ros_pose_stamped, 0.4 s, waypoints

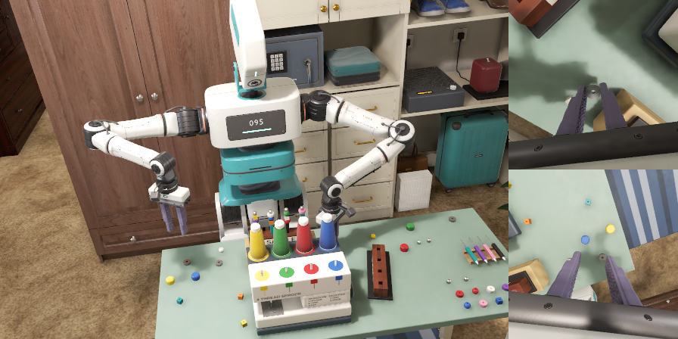R 336 -312 232, 0 0 -100, -50 -86 0, 44. L 320 219 47, 0 0 -100, 70 -71 0, 24. Base. Camera 1663 -105 1270, -84 5 -54, 11 99 -9
right_pose: {position: {x: 0.3357, y: -0.3124, z: 0.2320}, orientation: {x: 0.965, y: -0.261, z: 0.001, w: 0.000}}
right_gripper: {position: 0.0441}
left_pose: {position: {x: 0.3200, y: 0.2192, z: 0.0465}, orientation: {x: 0.926, y: 0.378, z: 0.001, w: 0.001}}
left_gripper: {position: 0.0244}
base: {forward: 0.0000, left: 0.0000, turn_left: 0.000}

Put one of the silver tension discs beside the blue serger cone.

right_pose: {position: {x: 0.3356, y: -0.3125, z: 0.2318}, orientation: {x: 0.965, y: -0.261, z: 0.001, w: 0.000}}
left_pose: {position: {x: 0.3209, y: 0.2185, z: 0.1936}, orientation: {x: 0.926, y: 0.378, z: 0.000, w: 0.000}}
left_gripper: {position: 0.0184}
